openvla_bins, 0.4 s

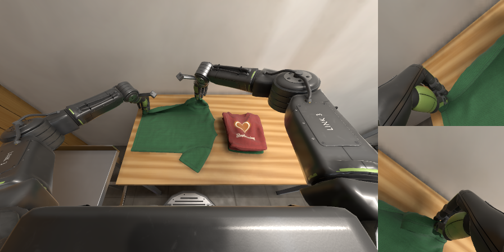R 46 -167 719, 0 64 77, -1 -77 64, 0, tips 14 38 124, 21 50 126, 3 49 124, -13 47 121, -28 49 109. L -242 -98 736, 0 63 78, 0 78 -63, 0, tips 14 -38 125, 20 -52 126, 5 -51 125, -12 -47 121, -28 -49 110. Base. Head 0 55. Camera 600, 0 -57 -82

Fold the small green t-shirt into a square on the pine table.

129 129 130 129 128 128 0 128 128 128 128 128 128 128 128 128 128 128 128 128 128 128 128 128 130 131 128 128 0 128 128 128 128 128 128 128 128 128 128 128 128 128 128 128 128 128 128 128 128
